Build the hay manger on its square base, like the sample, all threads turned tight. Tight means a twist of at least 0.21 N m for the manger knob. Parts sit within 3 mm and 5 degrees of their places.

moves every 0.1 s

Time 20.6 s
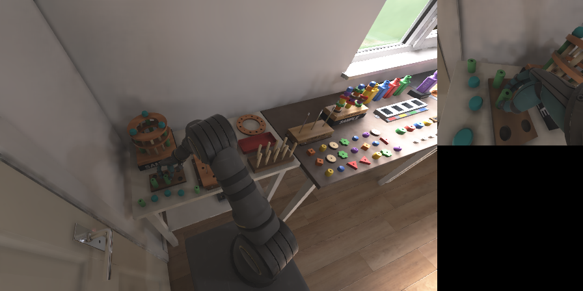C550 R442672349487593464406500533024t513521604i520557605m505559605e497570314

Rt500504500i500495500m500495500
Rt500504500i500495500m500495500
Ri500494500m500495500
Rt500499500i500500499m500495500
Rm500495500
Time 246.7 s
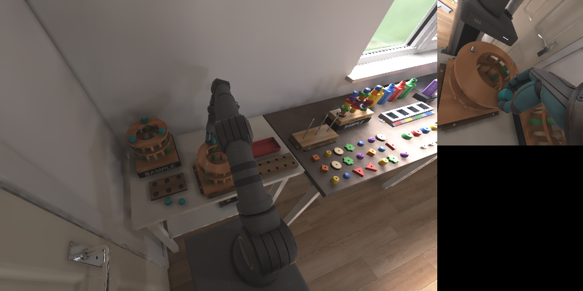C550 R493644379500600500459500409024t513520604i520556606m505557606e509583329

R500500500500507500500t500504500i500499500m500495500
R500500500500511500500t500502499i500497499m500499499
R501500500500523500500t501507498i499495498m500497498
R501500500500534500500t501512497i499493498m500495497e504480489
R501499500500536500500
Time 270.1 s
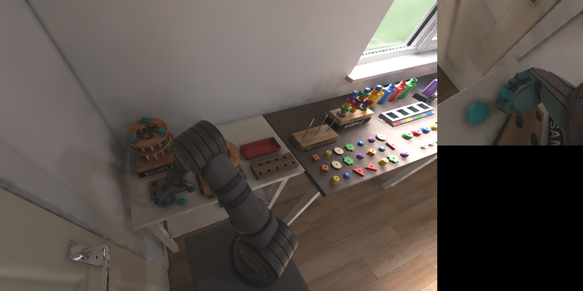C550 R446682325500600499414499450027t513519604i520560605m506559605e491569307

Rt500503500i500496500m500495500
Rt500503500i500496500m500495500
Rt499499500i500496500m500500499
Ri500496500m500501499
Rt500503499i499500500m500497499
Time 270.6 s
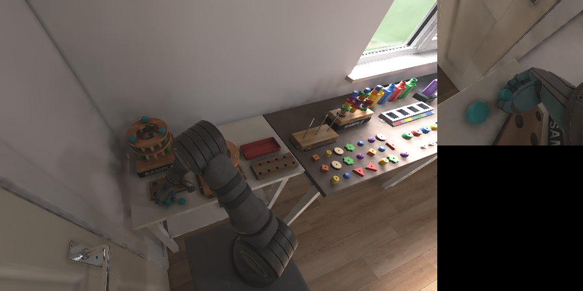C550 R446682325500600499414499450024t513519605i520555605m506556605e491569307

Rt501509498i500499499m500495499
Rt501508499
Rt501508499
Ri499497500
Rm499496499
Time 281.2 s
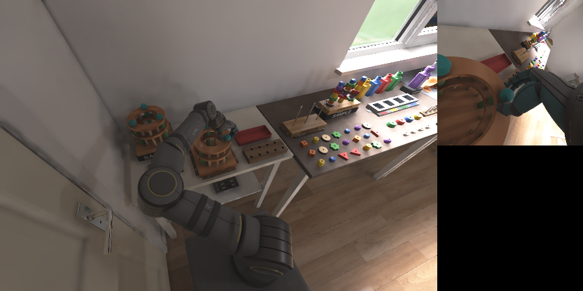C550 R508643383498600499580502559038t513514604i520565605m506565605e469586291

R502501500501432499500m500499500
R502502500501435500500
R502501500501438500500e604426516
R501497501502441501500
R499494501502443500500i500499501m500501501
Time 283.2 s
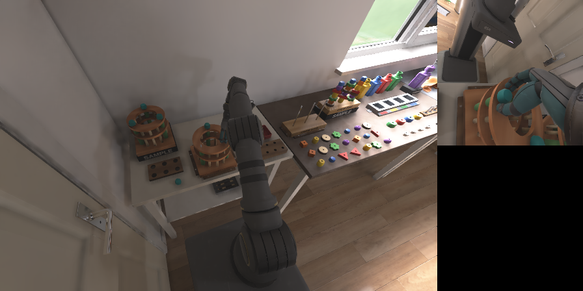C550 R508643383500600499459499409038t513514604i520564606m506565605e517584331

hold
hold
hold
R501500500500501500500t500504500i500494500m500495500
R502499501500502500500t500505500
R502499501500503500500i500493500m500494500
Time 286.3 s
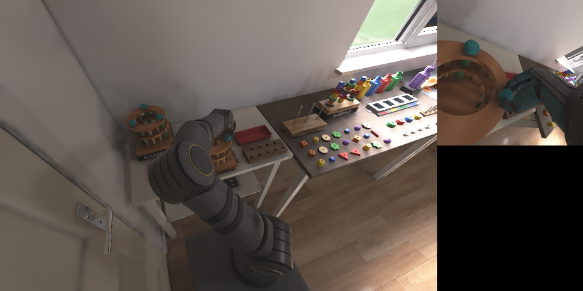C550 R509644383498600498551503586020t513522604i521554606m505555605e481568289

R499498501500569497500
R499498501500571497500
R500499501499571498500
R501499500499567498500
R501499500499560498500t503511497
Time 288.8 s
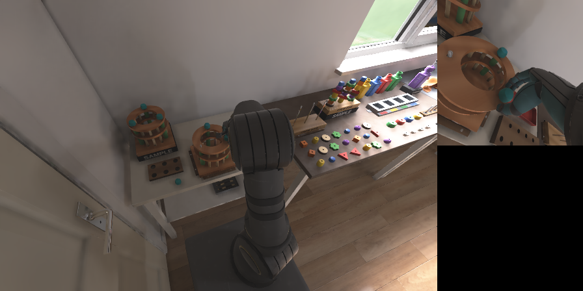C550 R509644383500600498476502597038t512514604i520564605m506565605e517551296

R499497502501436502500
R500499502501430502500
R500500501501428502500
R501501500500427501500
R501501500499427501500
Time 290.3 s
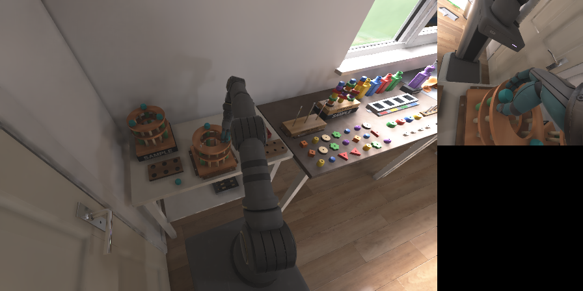C550 R509644383500600499463499407038t512514604i520565605m506565605e519585332

hold
Rt500501500
R500499500500501500500t500505500i500496500m500496500
R499500500500502500500
R499500500500503500500t500505500i500496500m500496500
R500500500500504500500t500504500i500497500m500496500
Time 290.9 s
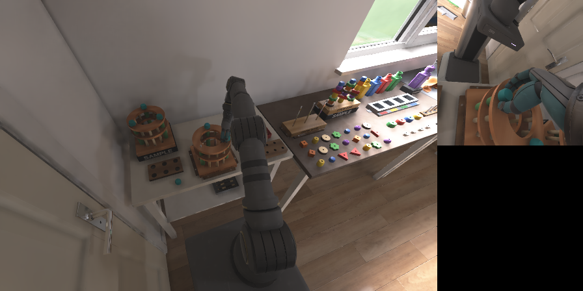C550 R509644383500600499461499408028t512519605i520560605m506560605e519585332

R500499500500504500500t500504500i500497501m500496501
R501499500500505500500t500504500i500497501m500496501
R500500500500506500500t500505500i500496500m500495500
R500500500500509500500t500499500i500494500m500499500
R500500500500519500500t501504499i500497499m500497499
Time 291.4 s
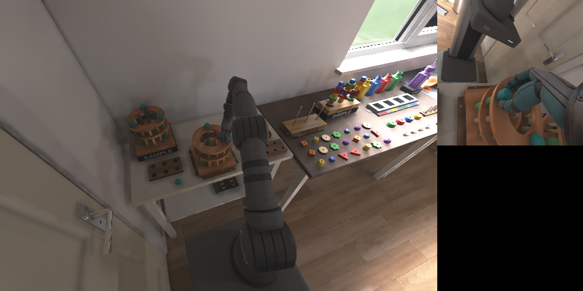C550 R508644383500600499453499412023t512521605i520557606m506557606e520584332

R501500500500532500500t501509497i499496498m499496498
R501500500500547500500t502514496i499495498m499494497e507469483
R501499500500558500500m500495498
R500499499500566500500i499494499
R500499499500569500500
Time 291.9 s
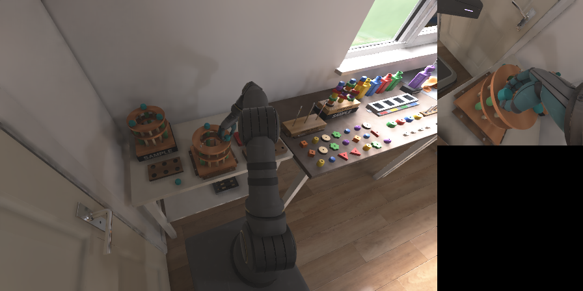C550 R508644383500600499410500455019t511523604i520556605m505555605e523572324

R500499499500570500500
R500499499500570500500
R500499499500570500500
R500499499499571500500
R499499499499571500500
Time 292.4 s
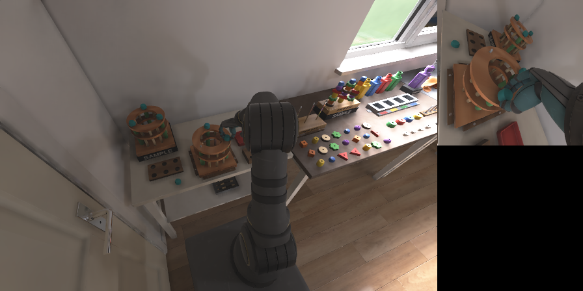C550 R509644383500600499419500559019t511523604i520556605m506554605e522556307

R499499499499570499500
R499499499500565499500t505513497e481488467
R499500499501557499500
R498500500501550500500
R498501500501548500500e443511485
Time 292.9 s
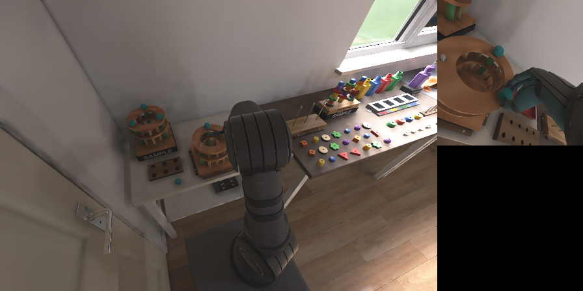C550 R509644383499600498492502600019t512524604i520557605m506555605e514551295

R498500501500550499500
R498499502500554498500
R497497502501560497500e403563487
R497496503501565497500
R497497503501569497500
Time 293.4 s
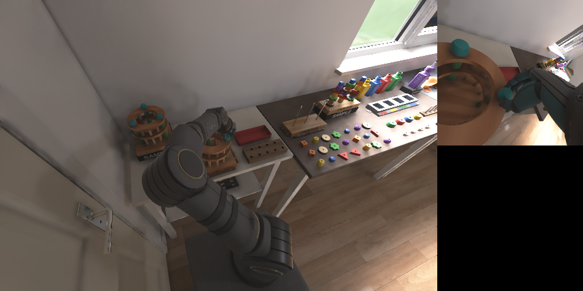C550 R509644383498600498567503574019t512524604i520557605m506555605e481568290

R497498503501570497500
R498498502500571497500
R499499501500569498500
R500500501499563498500
R500500500499554498500t503508498i499495499m500497499
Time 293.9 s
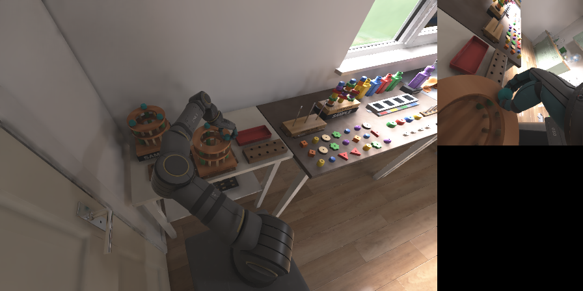C550 R509644383499600500599501489019t512524604i520557606m506555605e473590304

R501499500499537499500t501502500i500499500m500499500
R501499501499520499500t500499500i500501500m500501500
Rt501499500i500501500
R500499501499497500500t501498500i500502500m500501500
R500500500499481500500t501498500i500503500m500502500e490497485
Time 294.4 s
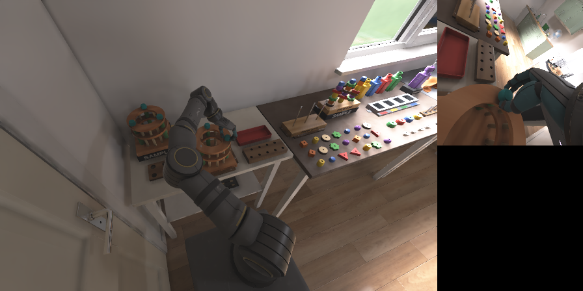C550 R509644383499600500594501467024t511521604i520559606m506557606e477594311

R500500500500464500500t501494500i500506500m500506500
R500499500500448500500t501493500m500508499
R500499500500437500500
R501499499500431500500m500503500e497458451
R501500499501428500500
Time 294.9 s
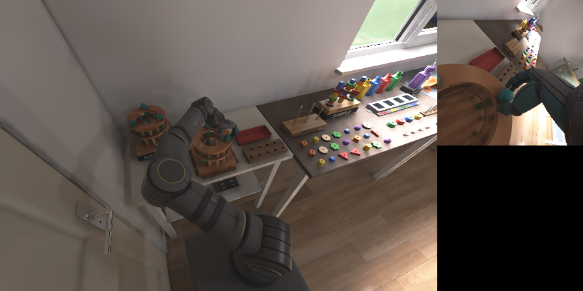C550 R509643383498600499590502543038t512514604i520564606m506565605e472584296

R501500499501427499500m500499500
R501501499501430499500
R501501500501438499500
R501500501501447500500
R500499501501453501500
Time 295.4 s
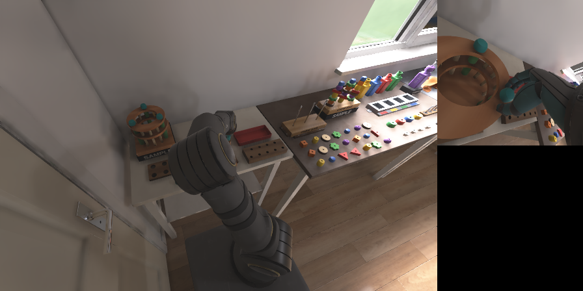C550 R509644383500600498529502596038t512514604i520564606m506565605e494558291

R500497501501457501500
R500495501502460501500
R500495502502461500500
R500495502502461500500
R500497502501453501500e523503517
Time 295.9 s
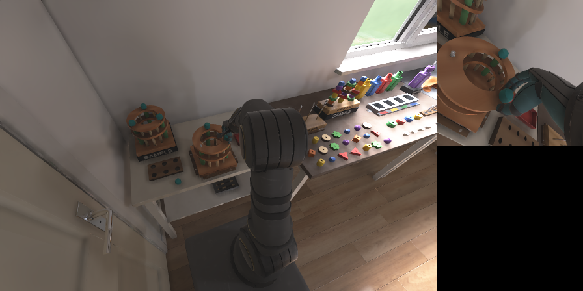C550 R509644383501600499467501595038t512514604i520564606m506564605e520551296

R499498502500443501500
R499499502501433502500
R500499502501429502500
R501500501501427502500
R501501500500427501500
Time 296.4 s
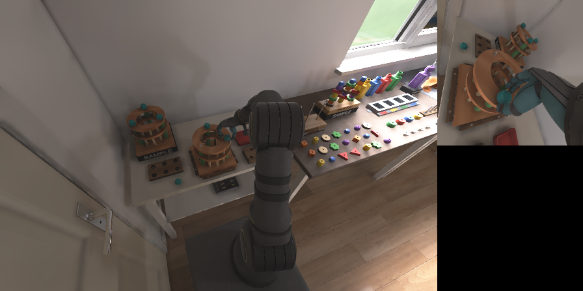C550 R508643383500600500405500530038t512514604i520564606m506564605e525557309

R501501499500427501500
R501501499499428500500
R501500499499428500500
R501500500500429500500
R501500500500434501500
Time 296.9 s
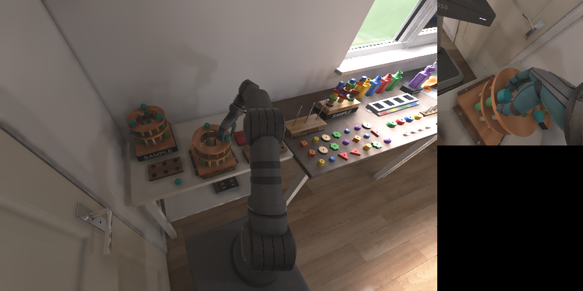C550 R509644383500600500425500434038t512514604i520564606m506564605e526574326

R501500500500441501500
R500499500499459500500
R500499500499477500500
hold
hold
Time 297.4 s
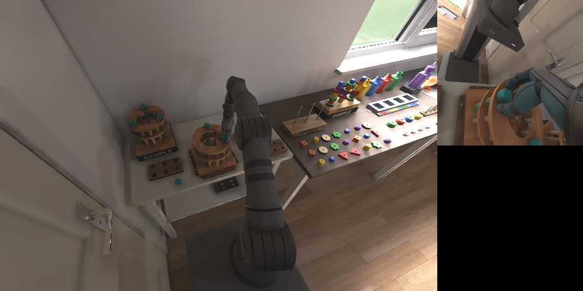C550 R509644383499600499462499408038t512514604i520564606m506564605e522585332

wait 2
R500500500501501500500t500505500i500494499m500496500
R500501500501503500500
R501500500500504500500t500505500i500494500m500496500
R501500499500504500500t500504500i500496500m500496500
R501500499500504500500t500504500i500496500m500496500
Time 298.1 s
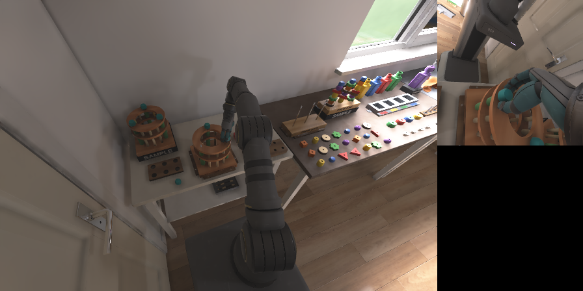C550 R509644383499600499459499409027t513519605i520557605m506560605e522584332

R500500500500505500500t500504500i500495500m500496500
R500499500500507500500t500499500m500496500
R500499500500511500500t500499500i500501500m500496500
R500500500500522500500m500495501
R500500500500536500500t501507499i499497499m500499500e507478488
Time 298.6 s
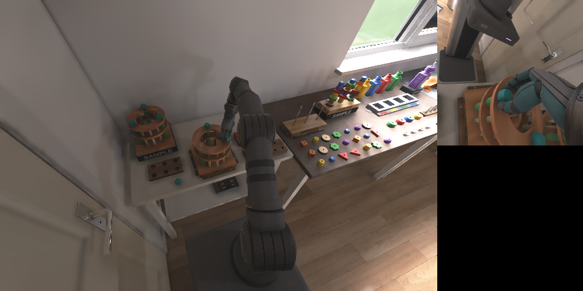C550 R509644383500600500448499415024t512519605i520556605m506555606e524582331

R501500500500550500500t501511498i499494499m500498498
R501499500500561500500t501512497i499493498m499496497
R500499500499567500500t501509498i499495499
R500499500499570500500
R500499500499570500500t502509498
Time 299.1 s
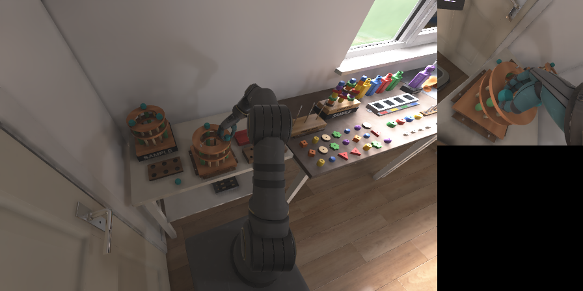C550 R508644383500600499402500480021t512521604i520554605m505555605e527566320

R501499500500570500500t502511498i499494499
R501499500500570499500t502513497m500495498
R501499500500570499500
R501499499500568499500i499494498
R501500499500566499500
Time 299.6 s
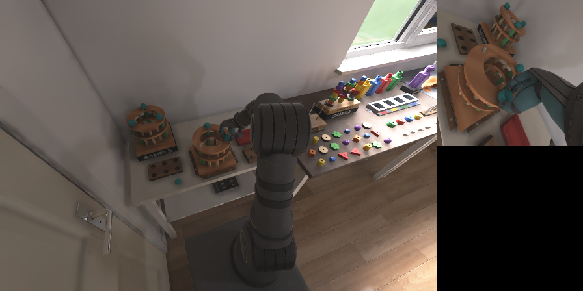C550 R508644383500600499423501564021t511521604i520554606m505555605e525553302

R501500499500559500500
R500500499500551500500
R500500500501545500500
R499500501500543499500
R499500501500545499500e433515488
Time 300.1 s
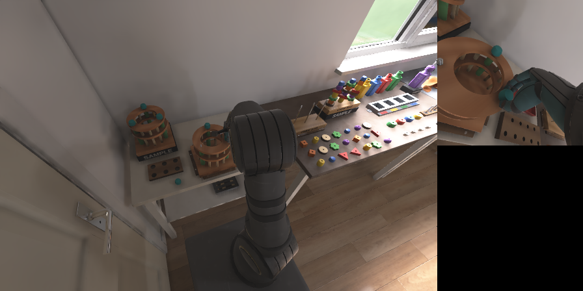C550 R509644383499600498491502600020t511522604i520555606m505556605e513551294

R499499501500548498500
R500498501500555497500e416540489
R499497501500561497500
R499498501500567497500
R499498501500569497500
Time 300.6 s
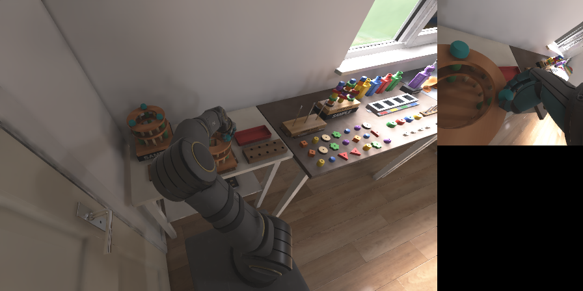C550 R509644383498600498568503573020t512522604i520555605m505555605e483567291

R499498501500570497500
R499499501499570498500
R499499500499566498500
R499499500499559498500t503510498m500494498
R500499499499543498500t501504499i500497499m500497499
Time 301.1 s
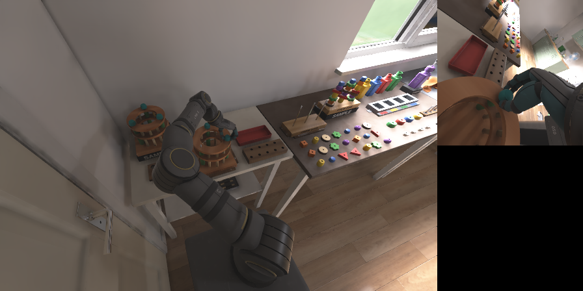C550 R509644383499600500599501487020t511522604i520555605m505556605e476587306

R500499500499526499500t500499500i500501500m500501500
hold
R500499500499502500500t500498500i499501500m500501500
R500499500499488500500t500498500i500502500m500502500
R500499500500471500500t500496500i500504500m500504500
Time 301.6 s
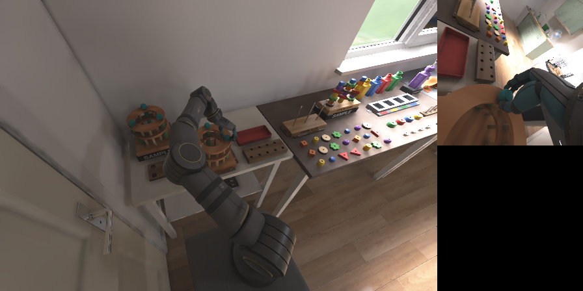C550 R509644383500600500595500468025t511520604i520558606m505558605e479590311

R500499500500454500500t501494500i500509500m500507500e484479461
R501500499500440500500i500507500m500505500
R501499499500432500500i500503500
R501500499500429500500
R501500499500428500500
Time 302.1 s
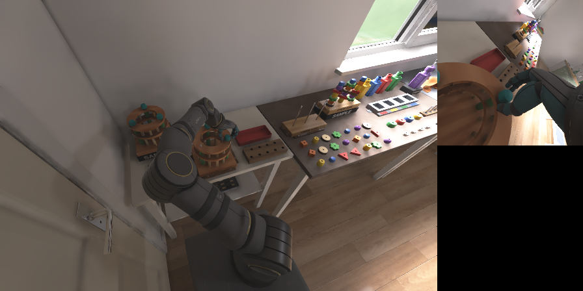C550 R509643383499600499593501536037t512515604i520565606m505565605e477576294

R501501500501428500500
R501501500501436500500
R500500500502447500500
R499499501501456500500
R499498501501461501500
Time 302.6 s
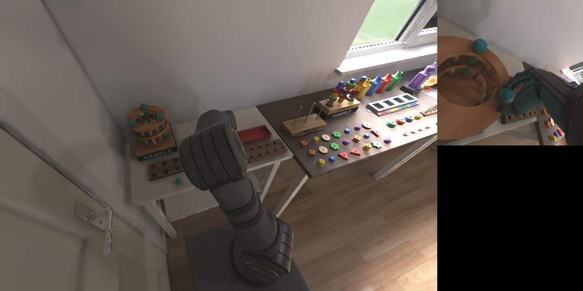C550 R509644383500600498530502595037t512514604i520565606m505565605e501555292

R500497502501464501500
R501496501501466501500
R501496501501467500500
R500497501501467500500
R500498501500464501500e527502511
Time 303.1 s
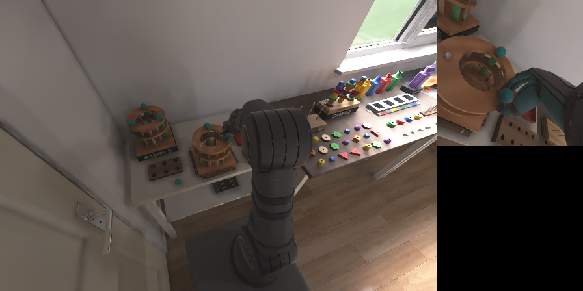C550 R509644383501600499476501597037t512514604i520565606m505565605e522550296

R500499501500452501500
R500499502501440502500
R500499502501431502500
R500499502501428502500
R501500501501427501500
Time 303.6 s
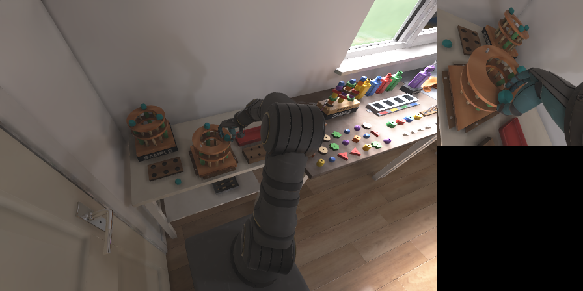C550 R508644383500600499414500550037t512514604i520565606m505565605e531556307

R501500500500427501500
R502501499500428501500
R502501499500428500500
R501501499500428500500
R501500500500430500500
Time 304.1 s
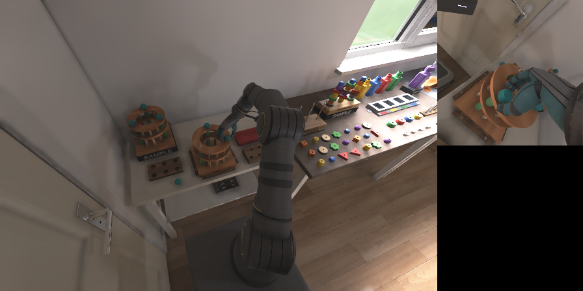C550 R508644383500600500413500452037t512514604i520565606m505565605e533572324

R501499500499436500500
R501499500499448500500
R500499500499467500500
hold
R500499500500494500500
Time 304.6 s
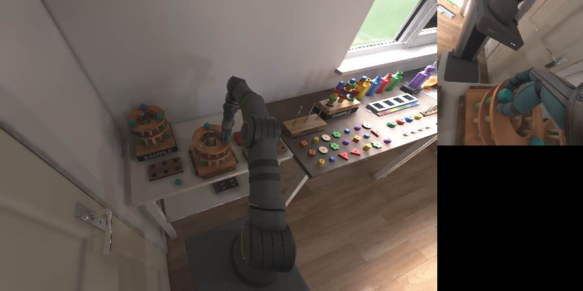C550 R509644383499600499461499408037t512514604i520565606m505565605e527585332

hold
hold
R500500500500502500500t501502500i500497500m500499500
R500500499500503500500t501506500i500494500m500495500
R500500499500504500500i500494500
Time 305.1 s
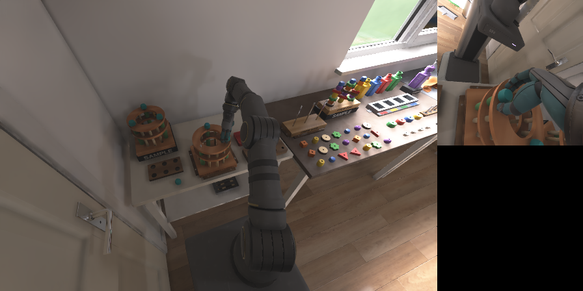C550 R509644383499600499461499408033t513516604i520562606m505563605e527585332

R500500500500504500500i500493500m500495500
R500500500500504500500t500504500i500493500m500495500
R500500500500505500500i500493500m500495500
R500500500500507500500t500499500i500498499m500495500
R501500500500511500500m500495500
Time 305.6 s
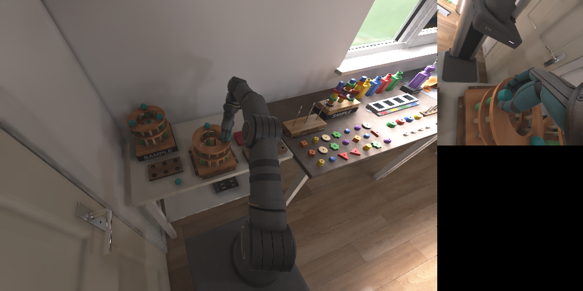C550 R508644383499600499456499410023t513520605i521555606m505556606e528584332

R501500501500523500500t500502500i499495499m500499500
R501499501500536499500t500507499i499493499m500498499
R501499501500550499500t501512497i499491498m500496497e514466479
R500499500500561500500t502513497i499490497m500494497
R500499500500567500500
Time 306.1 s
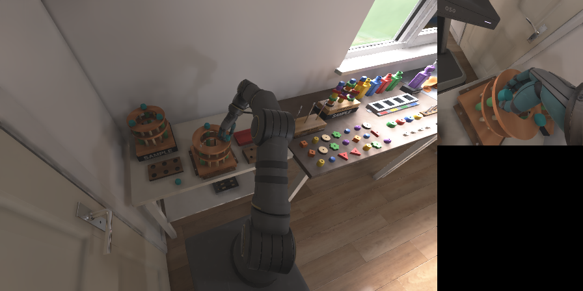C550 R508644383500600499417500444020t512521604i521554606m505554605e532574326

R501499500500570500500
R501499500500570500500t503511498i498492498m500496499
R501499500500571500500t503513497
R501499499500571500500t504513497i498492498
R501499499500570500500
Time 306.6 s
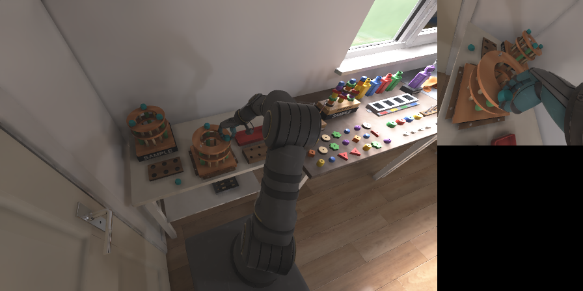C550 R508644383500600499408500539020t511521605i521553606m505553605e532557309

R501500499500567500500
R501500498499564499500
R500500499499557499500
R499500499500549499500t505512497i497490497
R498500500501542500500
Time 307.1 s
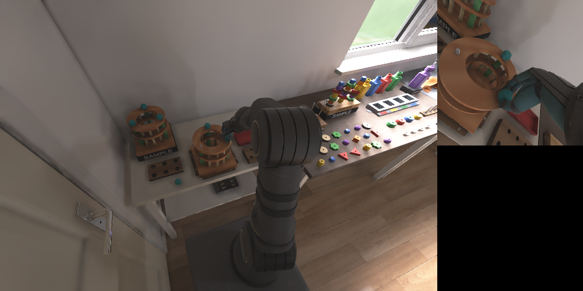C550 R509644383500600498471502596019t512522604i521554606m505554605e524551297

R498500500501539500500
R498500500500540499500e449508490
R498500500500542498500
R498499501500546498500
R498499501500553497500
